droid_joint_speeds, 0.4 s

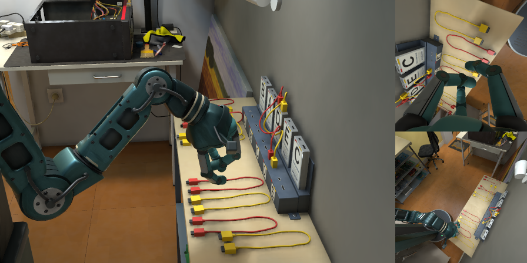R joints 66 11 119 -24 -78 -147, 220 -432 144, 10 -31 -95, 22 93 -28, 25, tips 0 22 125, 16 9 152, -19 11 152. Torso joints 670. Base. Camera -597 -290 688, 87 -9 -48, -10 -99 0

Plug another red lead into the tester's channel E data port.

[0.17, 0.16, -0.24, 0.37, -0.36, -0.28, 0.83, 0.000, 0.000, 0.000, 0.000, 0.000, 0.000, 0.000, 0.000, 0.000, 0.000, 0.000, 0.000, 0.000]
